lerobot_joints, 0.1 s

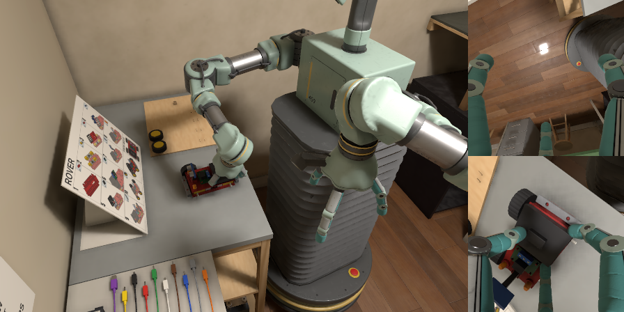R joints 89 3 -105 98 -138 133 140, 409 -58 58, -4 -51 -86, 6 86 -51, 67, tips 0 -39 146, 38 20 147, -38 20 147. L joints 133 72 -100 120 -117 142 -93, 333 370 313, 0 0 -100, 0 -100 0, 142, tips 0 82 147, 71 -41 147, -71 -41 147. Torso joints 326. Base. Camera 681 668 825, -29 -68 -67, -91 41 -2
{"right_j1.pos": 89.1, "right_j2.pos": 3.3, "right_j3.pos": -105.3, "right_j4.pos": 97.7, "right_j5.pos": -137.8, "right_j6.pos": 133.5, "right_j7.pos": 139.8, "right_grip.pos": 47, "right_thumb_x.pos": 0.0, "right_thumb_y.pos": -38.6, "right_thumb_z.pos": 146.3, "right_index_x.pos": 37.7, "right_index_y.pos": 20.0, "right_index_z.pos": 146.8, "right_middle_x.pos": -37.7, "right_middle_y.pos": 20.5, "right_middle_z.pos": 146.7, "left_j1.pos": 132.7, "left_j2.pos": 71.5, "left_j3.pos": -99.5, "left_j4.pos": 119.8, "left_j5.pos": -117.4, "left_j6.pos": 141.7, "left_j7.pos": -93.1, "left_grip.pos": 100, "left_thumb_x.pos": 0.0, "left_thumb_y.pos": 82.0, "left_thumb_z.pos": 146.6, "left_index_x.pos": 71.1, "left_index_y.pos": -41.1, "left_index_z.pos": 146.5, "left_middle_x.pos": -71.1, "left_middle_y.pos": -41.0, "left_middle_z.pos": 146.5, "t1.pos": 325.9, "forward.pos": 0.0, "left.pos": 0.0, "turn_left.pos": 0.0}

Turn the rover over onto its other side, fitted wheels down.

{"right_j1.pos": 89.1, "right_j2.pos": 3.3, "right_j3.pos": -105.2, "right_j4.pos": 97.7, "right_j5.pos": -137.7, "right_j6.pos": 133.5, "right_j7.pos": 139.8, "right_grip.pos": 37, "right_thumb_x.pos": 0.0, "right_thumb_y.pos": -39.5, "right_thumb_z.pos": 146.4, "right_index_x.pos": 30.1, "right_index_y.pos": 20.6, "right_index_z.pos": 146.2, "right_middle_x.pos": -30.7, "right_middle_y.pos": 20.0, "right_middle_z.pos": 146.9, "left_j1.pos": 132.7, "left_j2.pos": 71.5, "left_j3.pos": -99.5, "left_j4.pos": 119.8, "left_j5.pos": -117.4, "left_j6.pos": 141.7, "left_j7.pos": -93.1, "left_grip.pos": 100, "left_thumb_x.pos": 0.0, "left_thumb_y.pos": 82.0, "left_thumb_z.pos": 146.6, "left_index_x.pos": 71.1, "left_index_y.pos": -41.1, "left_index_z.pos": 146.5, "left_middle_x.pos": -71.1, "left_middle_y.pos": -41.1, "left_middle_z.pos": 146.5, "t1.pos": 325.9, "forward.pos": 0.0, "left.pos": -0.1, "turn_left.pos": 0.0}
